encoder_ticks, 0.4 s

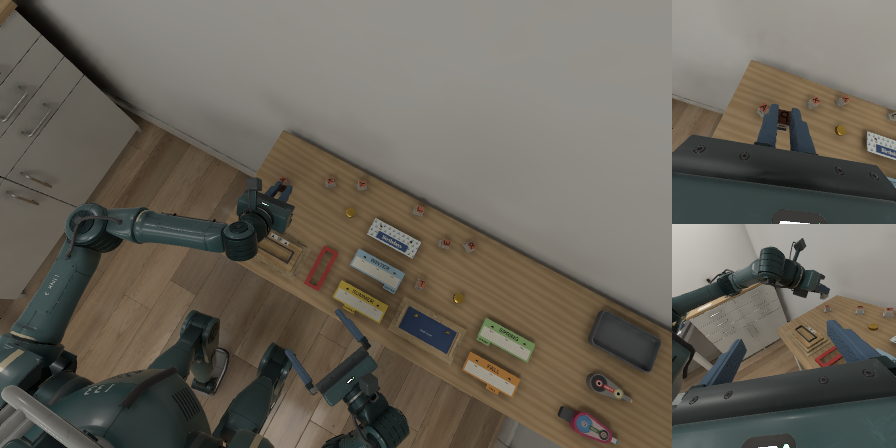R joints 5 31 39 135 -72 88 -19, 337 -239 208, 47 86 -19, 87 -49 -9, 110. L joints 86 7 -82 85 -143 85 77, 601 -40 123, 76 0 -65, 1 -100 1, 16. Torso joints 289. Base. Camera 393 -254 1014, 20 8 -98, 38 -92 0
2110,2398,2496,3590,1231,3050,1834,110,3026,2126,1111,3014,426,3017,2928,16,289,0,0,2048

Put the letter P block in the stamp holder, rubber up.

2105,2394,2497,3590,1229,3052,1829,110,3029,2094,1074,3207,428,3133,3060,10,291,0,0,2048
